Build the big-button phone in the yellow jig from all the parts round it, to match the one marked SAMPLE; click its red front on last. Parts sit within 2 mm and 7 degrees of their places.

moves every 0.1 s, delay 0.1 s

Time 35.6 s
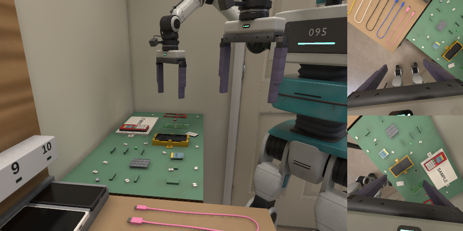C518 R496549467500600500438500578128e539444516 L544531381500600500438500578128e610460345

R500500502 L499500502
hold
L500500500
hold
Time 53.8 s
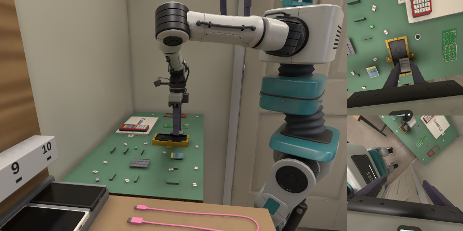C518 R566475506510599506454499589128e625426533 L503589461500600500514500599035e499489393

hold
L499500500499500500500
L500500500
hold
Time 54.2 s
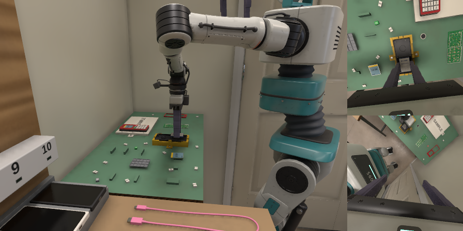C518 R566475506510599506454499589128e625427533 L503589460500600500514500599035e499490393

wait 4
L500503500
L500506500e499498503
L500505499
L500502500500500500505
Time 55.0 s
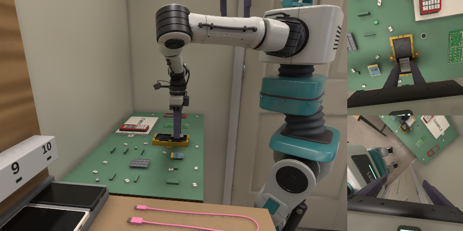C518 R566475506510599506454499589128e625426533 L503591460500600500514500599035e499489394

L500502500
hold
hold
hold
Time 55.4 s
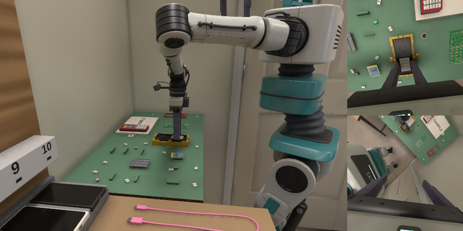C518 R566475506510599506454499589128e625426533 L503592460500600500514500599041e498490394

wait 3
L500495500500500500488
L498490502
L490490511
L482493521
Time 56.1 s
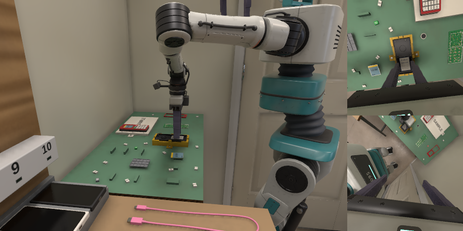C518 R566475506510599506454499589128e625426533 L502589461500600500514500599028e498489395

L475497530
L470500535
L470503535
L473506532
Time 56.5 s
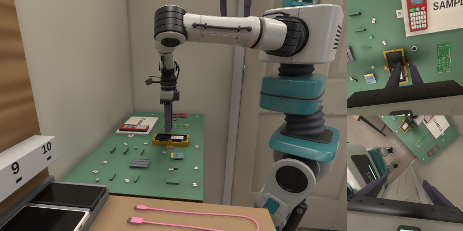C518 R566475506510599506454499589128e625426533 L489588477501600499514501599029e496490409

L481510521
L490513510
L496512503e500504507
L499509501e500502504
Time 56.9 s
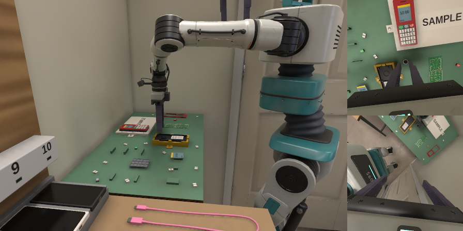C518 R566475506510599506454499589128e625426533 L484593483501600499514501599029e496493417

L500504500
hold
hold
L500500500
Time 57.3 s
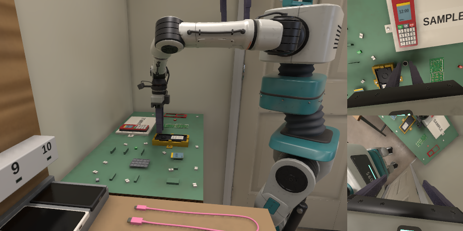C518 R566475506510599506454499589128e625426533 L484594483500600500514500599029e496494417

hold
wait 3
L500506500500499500500
L500510501
L499509500500499500500
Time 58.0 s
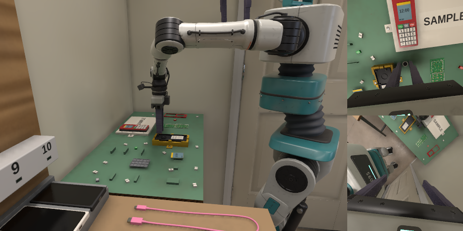C518 R566475506510599506454499589128e625426533 L484597483500600500513500599029e496495418

L499505500500500500489
hold
L500500500500501500500
L500500500
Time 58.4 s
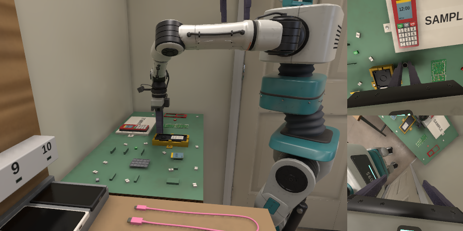C518 R566475506510599506454499589128e625426533 L483598483500600500513500599019e496496418

hold
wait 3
L501490499
L501481497
L503477486
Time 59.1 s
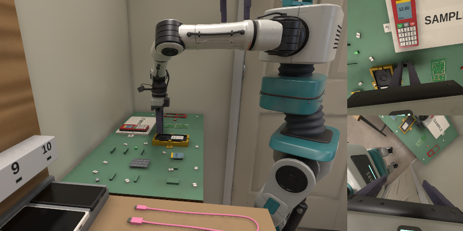C518 R566475506510599506454499589128e625426533 L484595483500600500513500599019e496493416

L507480474
L508489465
L509499462
L508504468
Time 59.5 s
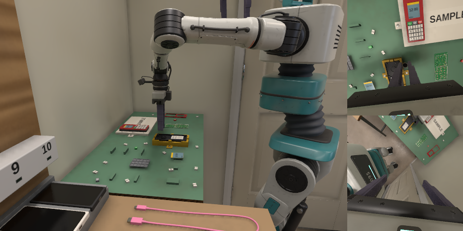C518 R566475506510599506454499589128e625426533 L486588471500600500513500599019e497490401

L506504478e504498481
L503503489
L501501496
hold
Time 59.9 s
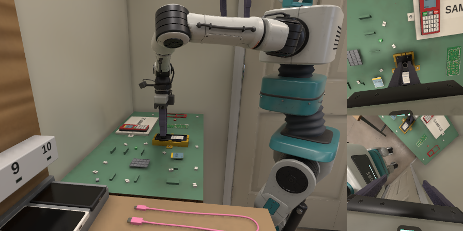C518 R566475506510599506454499589128e625427533 L488589463500600500513500599019e498490395

hold
hold
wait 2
L500504500
L500508500
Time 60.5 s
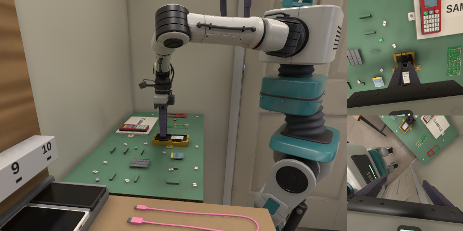C518 R566475506510599506454499589128e625427533 L489590462500600500513500599019e498490395

L499507500
L499503501500501500505
L500501501
L500501500
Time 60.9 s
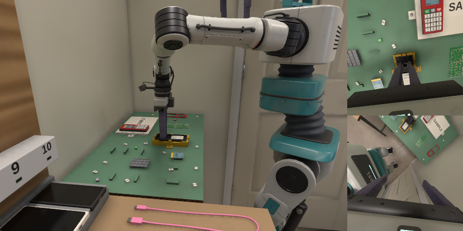C518 R566475506510599506454499589128e625427533 L488592462500600499514500599019e498491396

hold
hold
hold
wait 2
L500495500500500500537
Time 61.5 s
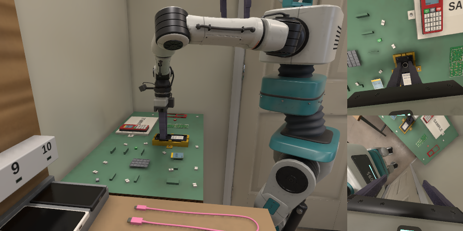C518 R566475506510599506454499589128e625427533 L488592462500600500514500599024e498491396

L500489502
L502488509
L506491519
L510495536500499500500
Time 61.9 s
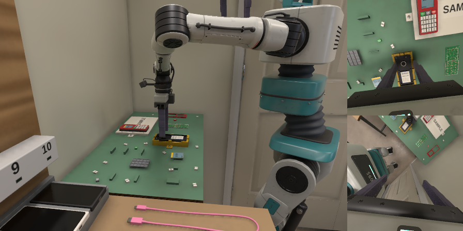C518 R566475506510599506454499589128e625427533 L490588466500600500514500599061e497489399

L513499551e495498548
L516503559e498501558
L517506561e503505560
L517510559e507512557
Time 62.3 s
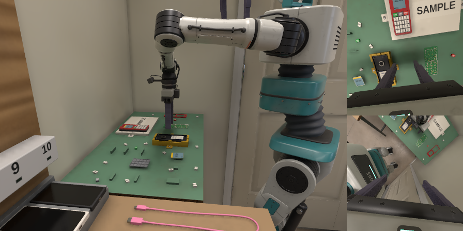C518 R566475506510599506454499589128e625427532 L498590494500600499513501599061e497490423

L515512555e511514553
L511512541
L507510525
L502505512
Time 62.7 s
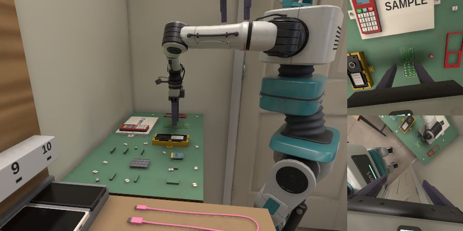C518 R566475506510599506454499589128e625427532 L502594510501600499513501599061e502496442

hold
hold
hold
hold
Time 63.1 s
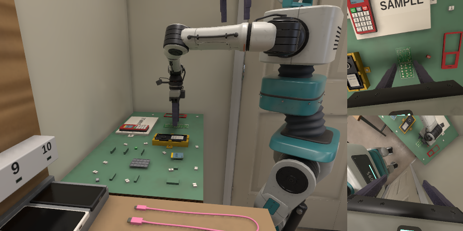C518 R566475506510599506454499589128e625427532 L502594510500600500513500599061e502496442

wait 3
L500504500500499500500
L501508500500498500500
L501509500
L500507500
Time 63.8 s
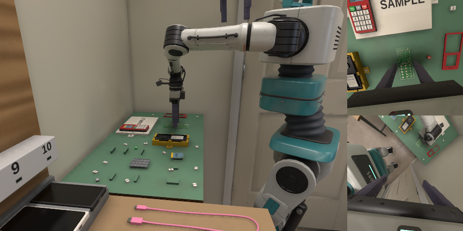C518 R566475506510599506454499589128e625427532 L502596511500600500512500599061e502498443

L500505500
L500503500500500500489
L500501500500501500500
L500501500500502500500
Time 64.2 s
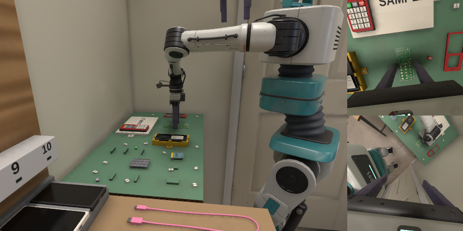C518 R566475506510599506454499589128e625427532 L502598511500600500512500599061e502498443

hold
hold
hold
hold
L500493500
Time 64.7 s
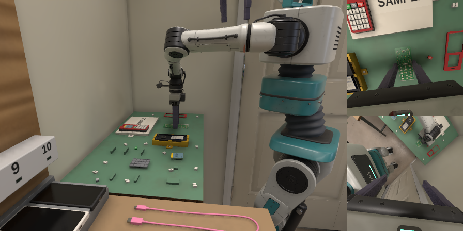C518 R566475506510599506454499589128e625427533 L502598511500600500513500599053e502498443

L500485498
L499479491
L498479481
L495484464
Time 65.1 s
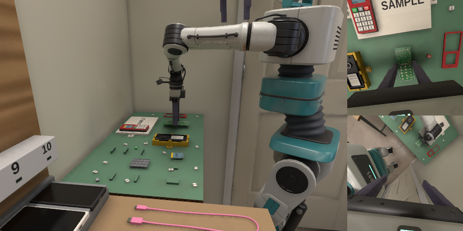C518 R566475506510599506454499589128e625427533 L502591508500600500513500599053e500493437

L494491448
L494496440
L493500438e496493441
L493503439e501495444
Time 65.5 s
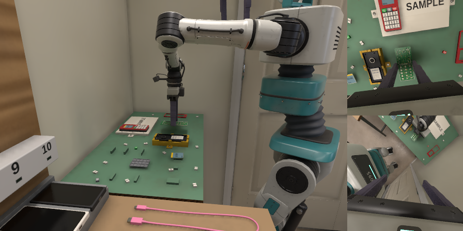C518 R566475506510599506454499589128e625426533 L499588481500600501513499599053e496489412

L495505443
L496505457
L497505473
L499503488
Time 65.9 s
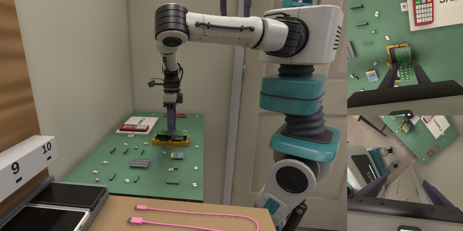C518 R566475506510599506454499589128e625427533 L497589463500600501513499599053e498489394

hold
L500500500
hold
hold
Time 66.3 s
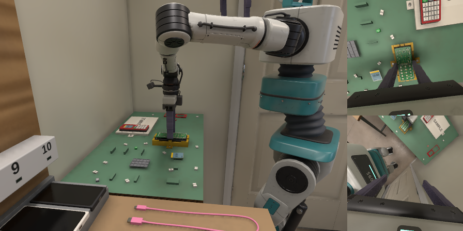C518 R566475506510599506454499589128e625427533 L496590461500600500513500599053e499489394

hold
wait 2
L500502500
L500504500
L500504500
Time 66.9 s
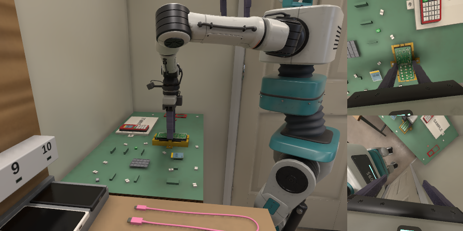C518 R566475506510599506454499589128e625427533 L496591461500600500513500599053e498490394

L500503500500500500504
hold
L500501500
hold
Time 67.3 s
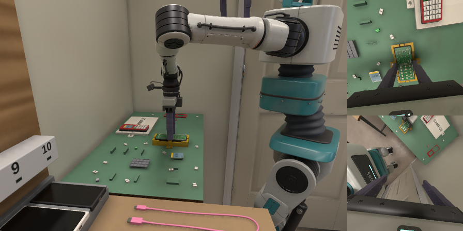C518 R566475506510599506454499589128e625427533 L496592461500600500513500599057e498490394

hold
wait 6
L500495499500500500491
L500491496
L503490485500499500500
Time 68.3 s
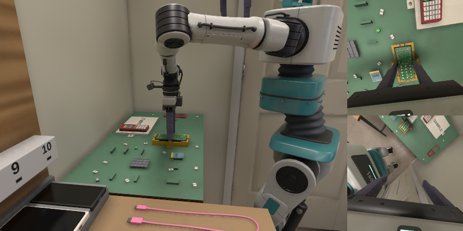C518 R566475506510599506454499589128e625427533 L496590461500600500513500599053e499489393

L506493472500498500500e511506466
L507499459500498500500e517510455
L508504451500497500500
L509508451500497500500
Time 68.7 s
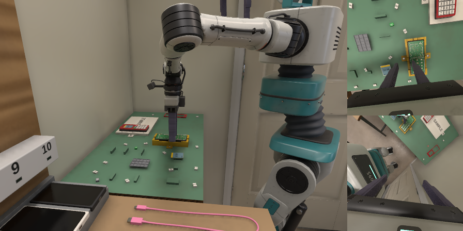C518 R566475506510599506454499589128e625427533 L499589444500600500510500600048e506492374

L509512454499498500500
L506511466499498500500
L504509480
L502505492
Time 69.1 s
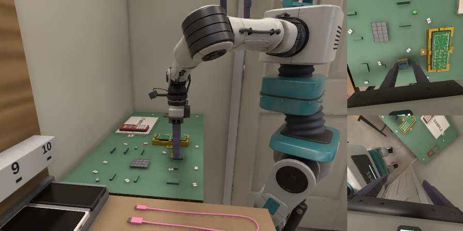C518 R566475506510599506454499589128e625427533 L502593428500600500507500600048e516496361

hold
hold
hold
hold
hold
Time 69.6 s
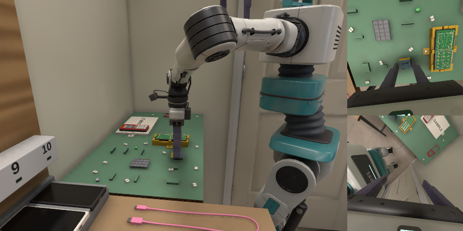C518 R566475506510599506454499589128e625427533 L502594428500600500507500600048e516496361

hold
L499504500
L499508500500501500500
L500507499
L501504499500500500489
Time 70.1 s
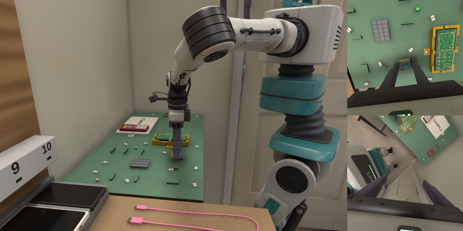C518 R566475506510599506454499589128e625427533 L502596428500600500508500600048e515496361

hold
L500500500500499500500
hold
hold
